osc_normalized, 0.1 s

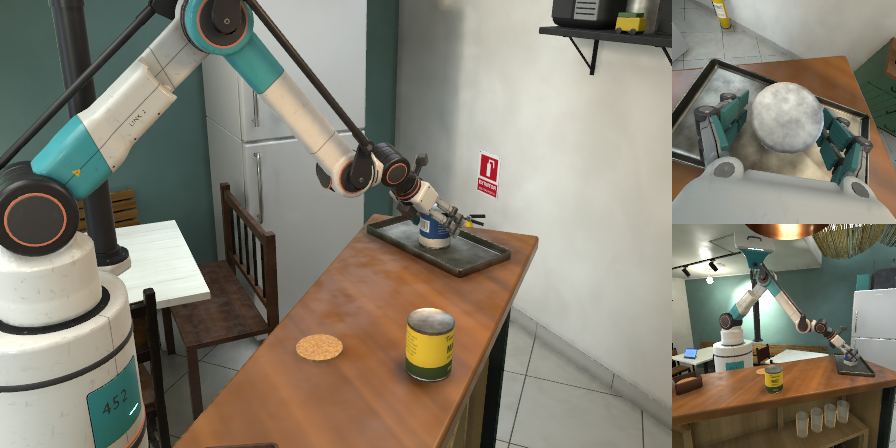R 563 655 59, 33 64 -69, 89 -45 0, 100. Camera 786 -704 594, -31 88 -37, 94 33 0

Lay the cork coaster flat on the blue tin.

[0.000, 0.000, 0.000, 0.000, 0.000, 0.000, -0.72]
